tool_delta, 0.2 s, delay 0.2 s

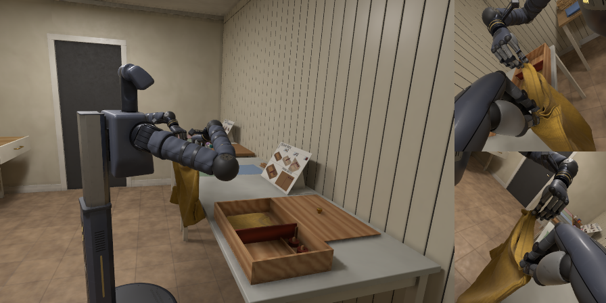R -152 300 1318, -17 95 26, -53 -31 79, 0, tips 12 43 124, 21 46 124, 1 51 127, -12 47 122, -28 49 109. L -266 300 1488, 17 95 -26, -53 31 79, 0, tips 14 -38 125, 21 -50 126, 3 -47 125, -12 -47 122, -28 -49 109. Base. Camera 605, 1 21 98, 100 -4 0

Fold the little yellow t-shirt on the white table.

R485487541500500500501t508535480i497482490m504486492r500500500l500501500 L485513540500500500500t507461479i498523489m502510494r500500500l500499500 B500500500
